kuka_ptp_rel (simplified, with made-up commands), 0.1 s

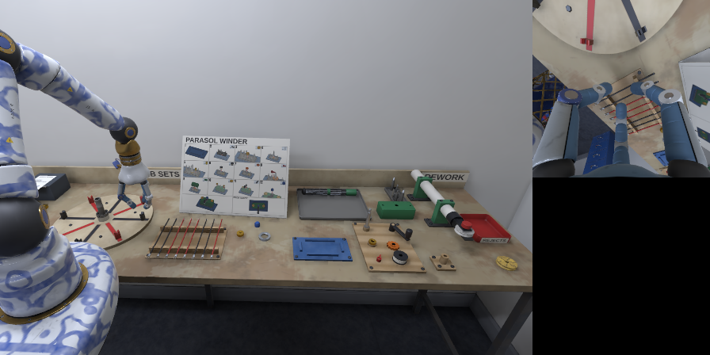R joints -30 32 -42 121 35 40 25, 445 -34 141, 0 1 -100, 48 -88 -1, 31, tips 0 -24 147, 21 12 147, -20 12 147. Torso joints 590. Base. Camera -345 -481 681, 87 4 -49, 4 -100 -1

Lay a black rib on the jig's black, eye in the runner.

PTP_REL {A1 2.12, A2 2.39, A3 0.21, A4 0.71, A5 4.51, A6 -1.34, A7 0.32}
GRIP(31.8)
